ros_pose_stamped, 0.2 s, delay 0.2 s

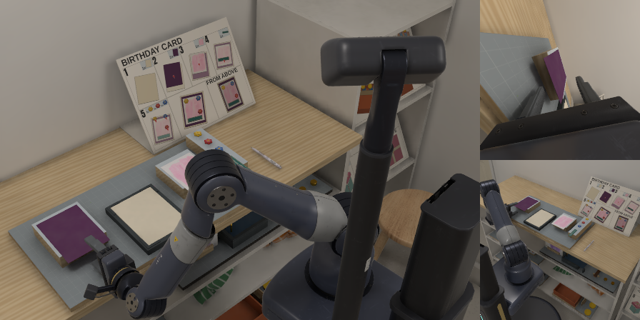R 492 395 74, 99 -6 -14, 14 -1 99, 64. Base. Camera -430 838 1152, 54 -55 -64, -71 -70 0
pose: {position: {x: 0.4920, y: 0.3953, z: 0.0737}, orientation: {x: 0.551, y: 0.517, z: 0.449, w: 0.478}}
gripper: {position: 0.0636}
base: {forward: 0.0000, left: 0.0000, turn_left: 0.000}

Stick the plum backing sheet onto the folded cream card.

pose: {position: {x: 0.5270, y: 0.3920, z: 0.0691}, orientation: {x: 0.548, y: 0.513, z: 0.452, w: 0.482}}
base: {forward: 0.0000, left: -0.0002, turn_left: 0.000}
